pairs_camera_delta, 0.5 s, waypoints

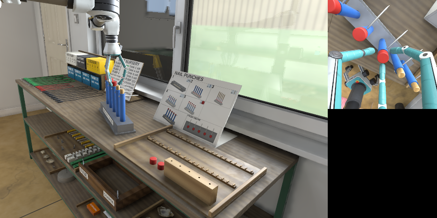R -257 -134 1221, -2 94 34, 68 26 -68, 40, tips 0 -27 199, 23 13 200, -23 13 200. Base. Camera 509, 4 -94 -34

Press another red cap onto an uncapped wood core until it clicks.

position x=+39 y=-10 z=-77 grip=+1 thumb thumb_x=+0 thumb_y=+0 thumb_z=+0 index index_x=+0 index_y=+0 index_z=+0 middle middle_x=+0 middle_y=+0 middle_z=+0 | base forward=+0 left=+0 turn_left=+0.0
